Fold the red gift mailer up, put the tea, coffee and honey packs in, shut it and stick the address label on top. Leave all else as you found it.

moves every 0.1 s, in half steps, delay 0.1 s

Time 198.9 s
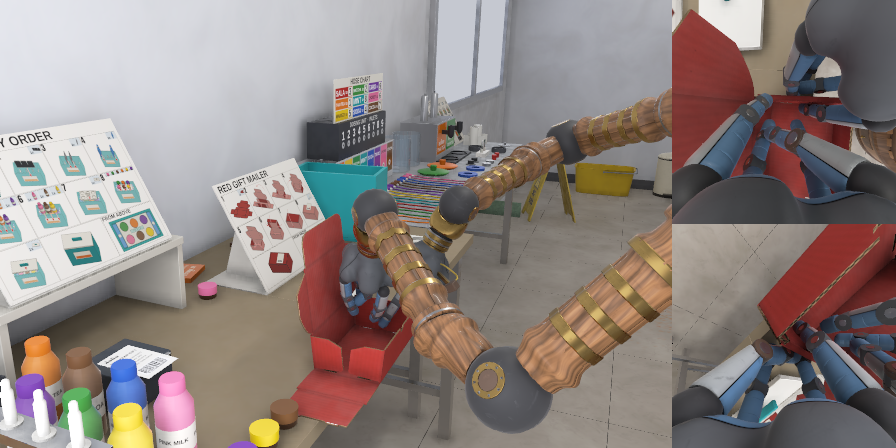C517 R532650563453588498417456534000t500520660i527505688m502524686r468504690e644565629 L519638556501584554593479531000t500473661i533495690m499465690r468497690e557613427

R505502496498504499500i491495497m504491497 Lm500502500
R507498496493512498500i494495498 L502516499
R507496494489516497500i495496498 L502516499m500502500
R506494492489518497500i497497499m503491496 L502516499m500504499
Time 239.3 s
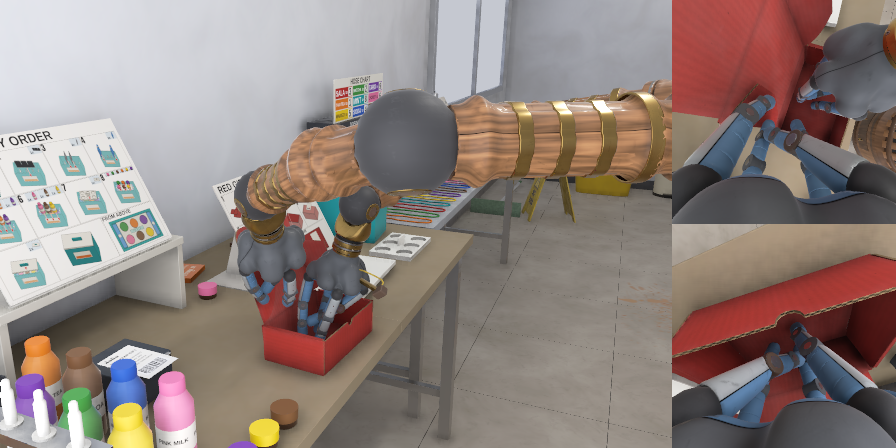C517 R494651548474596501404474497000t500528659i524505688m499537690r472505689e597551599 L473620536504579561582462544000t500472660i529497689m499464690r467497689e520530407

Rt500501500i513500501m500498499r491494502 Li510497502
Ri514500501r491493502
R502522499i515500501m500498500r491493502 Li511496502
Ri512500501m500493499 L495502504
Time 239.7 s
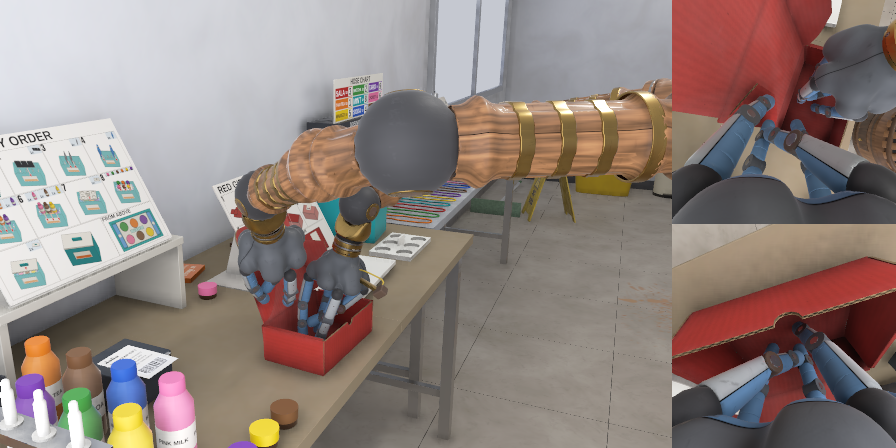C517 R494651548474596501404474497000t500528660i528506688m499536690r471504689e597551599 L473620536504579561582462544000t500472660i530496689m499464690r467497689e520530407

Ri510499501m500494499r490493502 L489504505i511496502
Ri509499501m500496499r489493502 L491502505
Ri507499501
Ri506499502r488493502 L499500502
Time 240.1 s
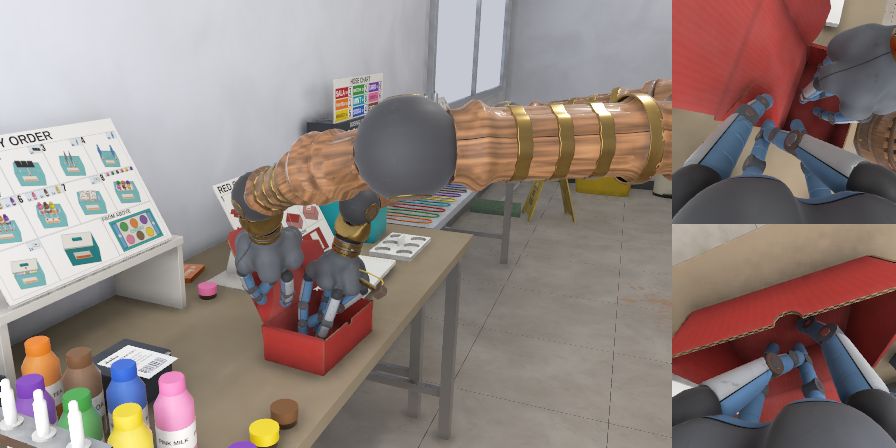C517 R494651548474596501404474497000t500528660i535506687m499536690r470504689e597551599 L472621537504579561582462544000t500472660i532495689m499464690r467497689e520531408

Ri505498502m500498500 Li509497502
Ri504498503
Rr491493502 L501500498
Rt500500499i504498502m500496499 L515498479501504504500i508498501
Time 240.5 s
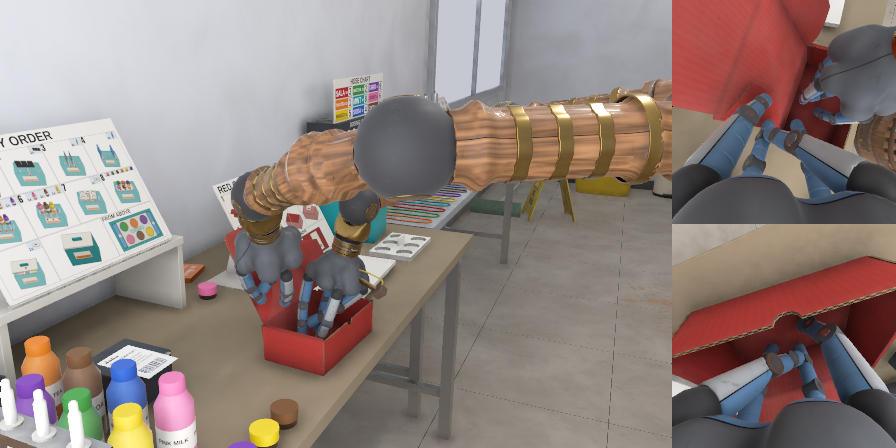C517 R494651548473596501404474497000t500528660i533506688m499537691r469504689e597551599 L472621537504579561582462544000t500472660i534494690m499464690r467497689e520531408

Ri502498501 L535496455500508508500i509498501
Rt500498501i504498502 L543494438501510510500e510480437
Rr492493502 L544494434500512508500i501498500e513482434
Rt500498502i503497502 L522502428501516510500i500499500e515504434
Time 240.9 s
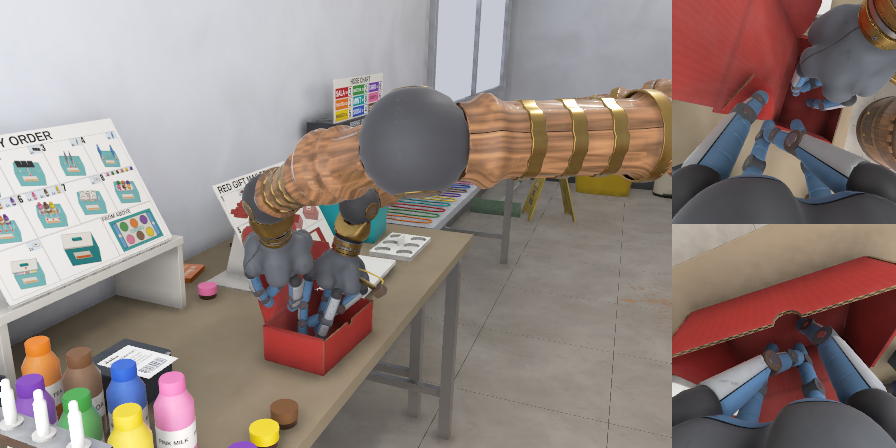C517 R494651548474596500404474497000t500526661i532506689m499535690r468503689e598551599 L479620527503579562586467539000t500472660i542493691m499464690r467497689e522526395

Rt500499501i506498502 L494510419499518513500i498500500e516522436
Rt500502499r492494502 L485506423494520514500i493502499e513518451
Rt500502499i503497501m500497500 L491498438490522515500i491502498e509494473
Rt500502499i501497500 L498492455487522514500
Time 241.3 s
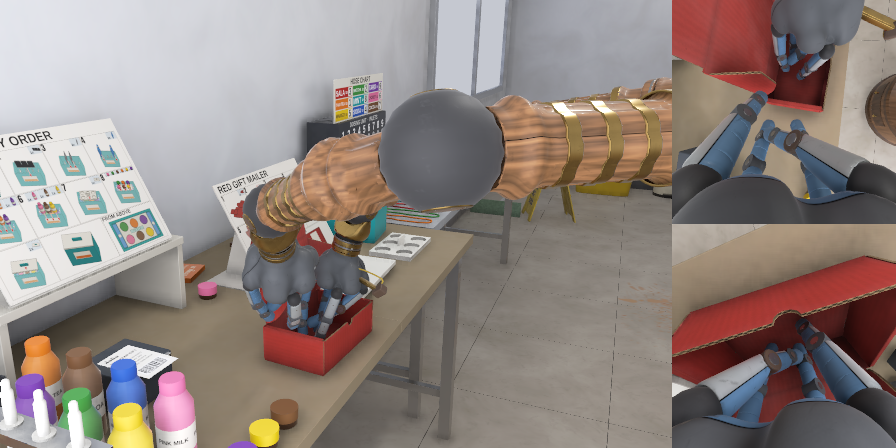C517 R494651548473596500404473497000t500526661i532506690m499535690r469503689e598551600 L478621511503580559593477527000t500472660i537494691m499464690r467497689e525527383

Ri501497500r490494502 L501492466485518512500
Ri503496500m500497499 L502492479488512509500
Ri506496501m500498500r490494502 L503494487493508506500
Rt500501499i506496501m500498499 L502498493497504503500
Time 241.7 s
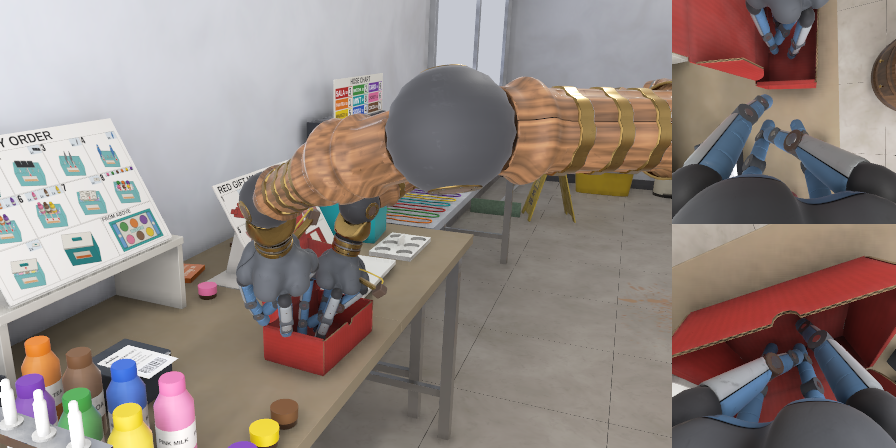C517 R494651548473596500404473497000t500527661i532506690m499536691r468503689e598552600 L478619503502585552598487517000t500472660i532494689m499464690r467497689e526522382

hold
Rt500500499m500493498
Rt500501499i505495501m500491497r490495502
Rt500502498m500491497
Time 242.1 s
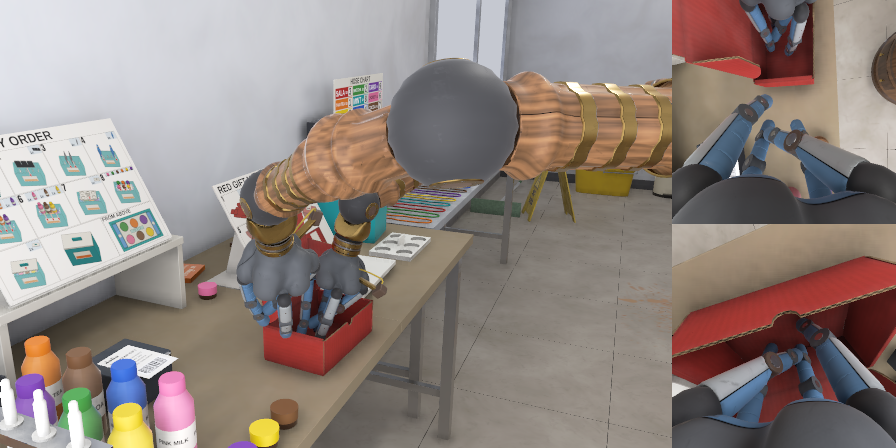C517 R494651548473596500404473497000t500524663i533506690m499538691r468503689e598551600 L478619503502586551598488516000t500472660i532494689m499464690r467497689e526521382

Rm500492497
Rt500502498m500498498
Rt500501498m500493496 L499500502
Rt500501498i504495501m500496497
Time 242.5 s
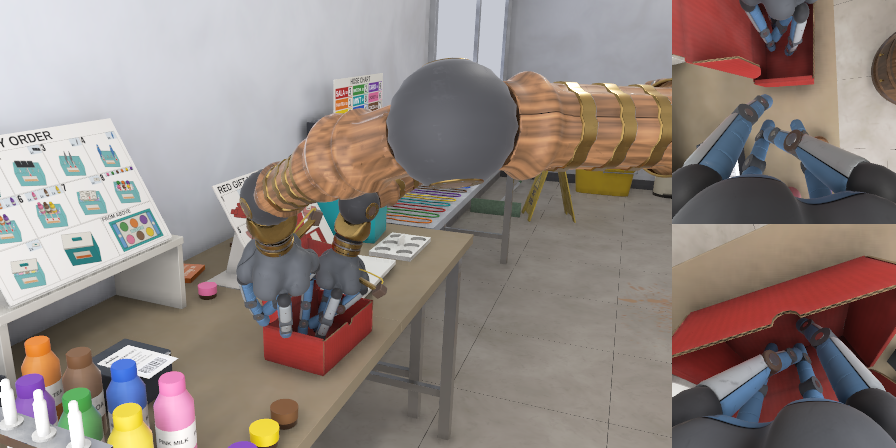C517 R494651548473596500404473497000t500525662i533506689m499533690r468503689e598551600 L478619503502586551598488516000t500472660i532494689m499464690r467497689e526521382

Rt500501498m500501499
Ri504494501m500502500
Ri503494501
R506508500t500502499m500497499e496504493 L509502502499504504500
R510472497e499482502 L524508504498514515500
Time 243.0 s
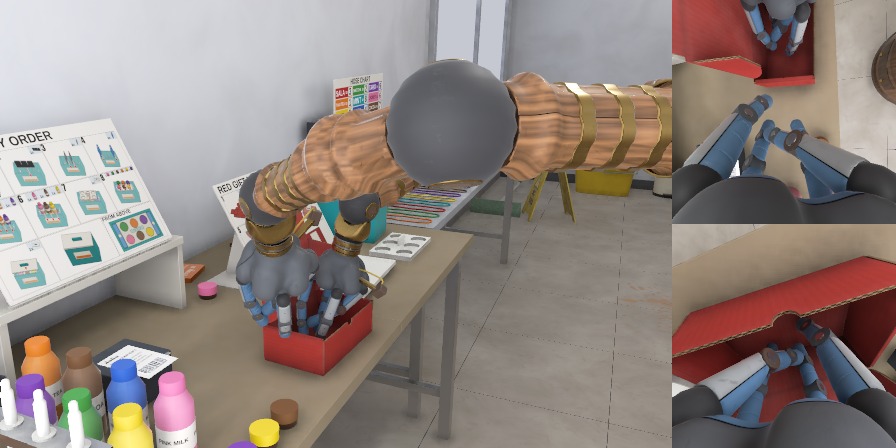C517 R494651548473596500404473497000t500526660i533506689m499533688r468503689e598551600 L478620503502586551598488516000t500472660i532494689m499464690r467497689e526521382

R516430491498502501500t500502499m500497500r492496502e502458514 L538512504497522526500
R522396483499504502500i499502500m500499500r502502500 L546510502495524528500
R537396490499508502500t500501500i497504499m500498500r508504499 L545506506495524528500
R556416514495514505500i497504499m500497499r508504498e545462552 L535504515492526525500
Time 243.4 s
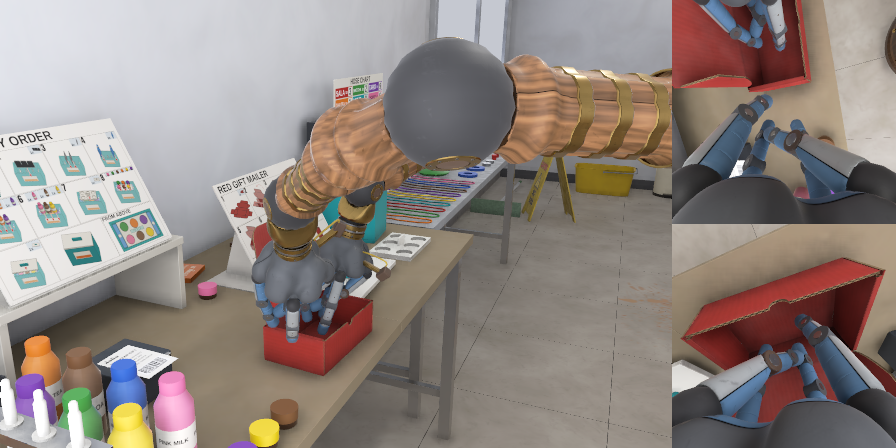C517 R497635545473596500404473499000t500527660i535502690m499533688r461500691e601541605 L485622503494587549600506500000t500472660i532494689m499464690r467497689e527513383

R571438539492518508500e566472567 L523504525489528522500
R576454558488522509500i499501500m500496499r502501499e588486578 L517500533486530518500
R570468560484526509500m500497500e587502567 L515500533486530518500
R553482550481528505500e574518550 L515496531486530518500
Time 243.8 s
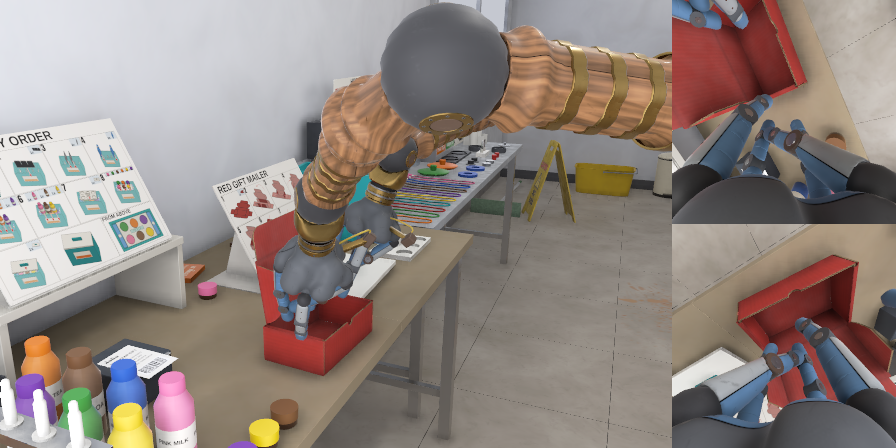C517 R512623554466594498407467516000t500527661i532505690m499532688r468503689e618536621 L490623509490589544595521478000t500472660i532494689m499464690r467497689e525509392

R535492538478530504500e562528537 L515496531486530518500
R525502532478532502500m500499499e554532529 L513498532486528518500
R521502532477530500500 L512498530486528518500
R521500532477530500500m500496499 L515498531486530516500
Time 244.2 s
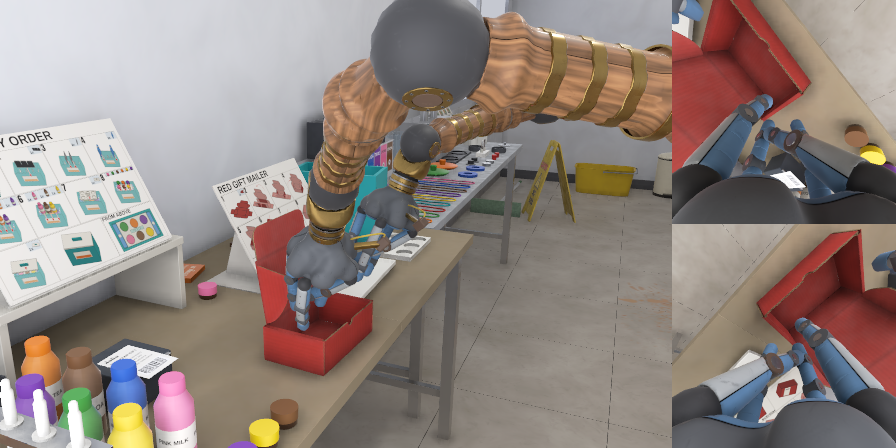C517 R519621562462592491415469542000t500527661i532505690m499533689r468503690e631542628 L492623515487592537584530455000t500472660i532494689m499464690r467497689e523505402

R523502531477530500500m500498500 L515498533486530516500e494492560
R523500531478530502500 L513500540486530516500e494494570
R522502529478530502500m500497499 L511508555485530514500e493508581
R521502530478530502500m500496499 L508524575484528509500e491534596
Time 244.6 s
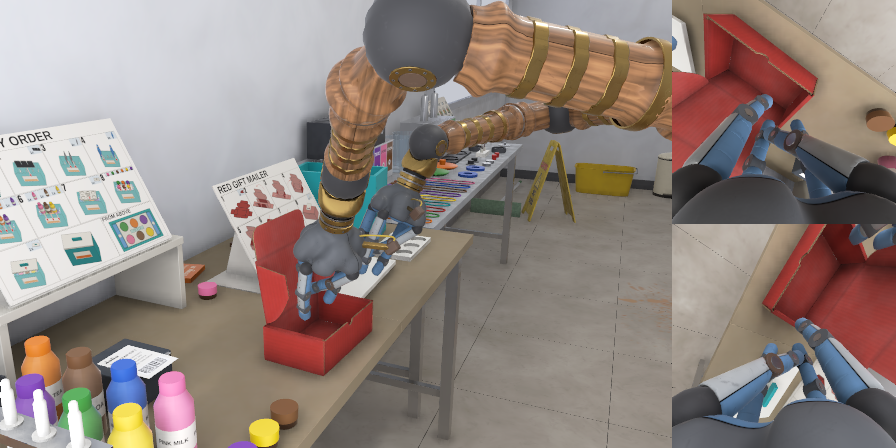C517 R523621569459590485427477565000t500527661i532505690m499534689r468503690e643549633 L494623524484594531567533434000t500472660i532494689m499464690r467497689e522503416

R514502529477530500500 L503538586485526504500e492552608
R501500527475530499500m500497500 L499550579486522502500e496564605
R485498523475528499500 L493562558490516501500e499566581
R472498520472526497500m500496499 L487574528e499570550
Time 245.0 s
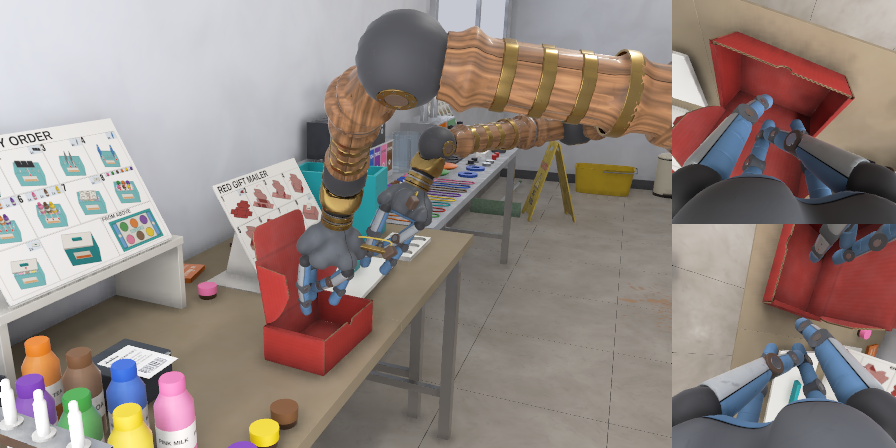C517 R524621575455587478444492582000t500527661i532505690m499534689r468503690e651557634 L494633541486596523552526419000t500472660i532494689m499464690r467497689e521515437

R464496518472524495500m500499499 L483576505e498568532
R459496517472524495500t500500499 L484570496e499562519
R462496519474524497500 L491556496e500550516
R467498517476522496500m500498500 L497538497
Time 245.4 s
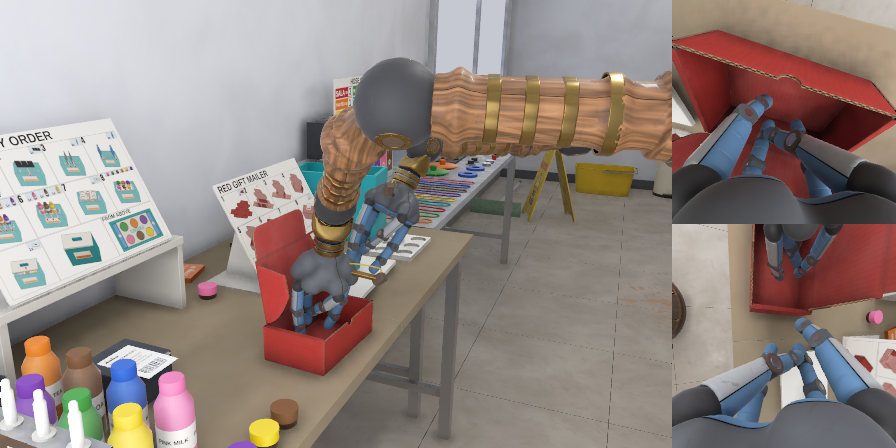C517 R516621580453583469461512591000t500527660i532505690m499534689r468503690e649563631 L491649543487597522551525418000t500472660i532494689m499464690r467497689e521526441

R475496513481518497500t500501499 L501524498
R483498507487512499500t500502499 L504522499r500500501
R489500505494506500500t500503499m500495500 L503524497i499501500
R492502502t500502499m500495499 Lr499501500
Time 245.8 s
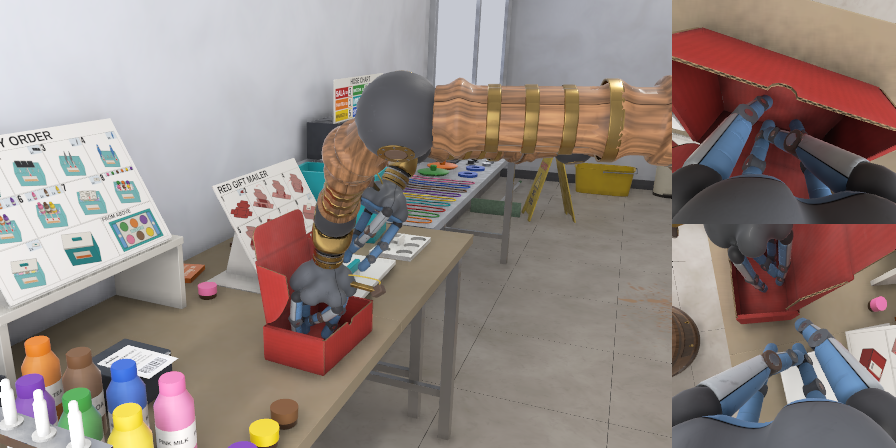C517 R511620582451579464471525593000t500527661i532505690m499534689r468503690e647566629 L491651543485596522551527418000t500472660i531494689m499464690r470496690e521527441

Rt500501499m500498500 L502526499r494501501
R499500498500500500500t500502498 Li500502501
Li501502501r497501500
R499498488t500501499m500498499
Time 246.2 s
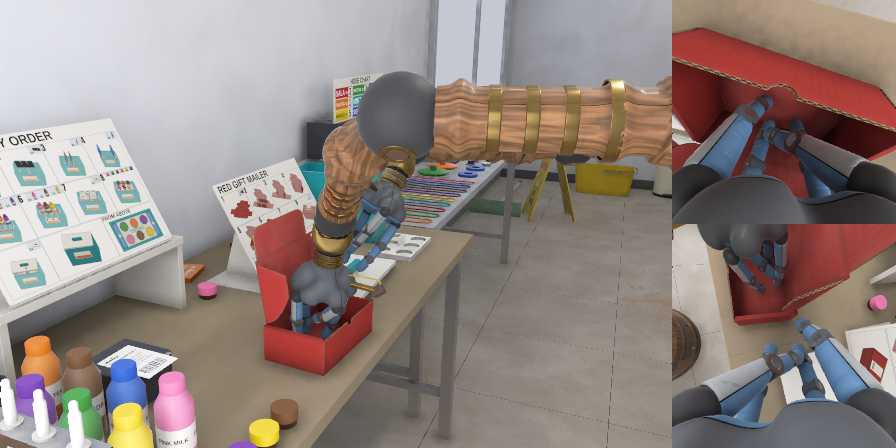C517 R511621582451579463472526592000t500527661i532505690m499535690r468503690e647566629 L491651543485596522551527418000t500472660i530494690m499464690r469496689e521527441

R499498465m500498499e489496497 Li496502499
R496496447498502499500e482496495 Li503502500r497501501
R489494443497508497500e475498490 Lr496501501
R476494449495510495500m500494499e463498485 L506524498i507502501
